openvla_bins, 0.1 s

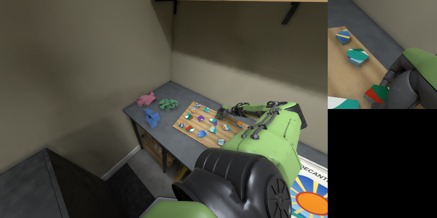R 422 56 844, -26 65 71, 11 -71 69, 16, tips 15 25 124, 15 70 125, 6 43 72, -10 40 64. Base. Head -40 45. Camera 676, 0 -70 -72

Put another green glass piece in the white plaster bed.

127 125 126 128 125 131 4 127 129 128 128 126 128 128 128 127 128 128 127 128 128 128 128 128
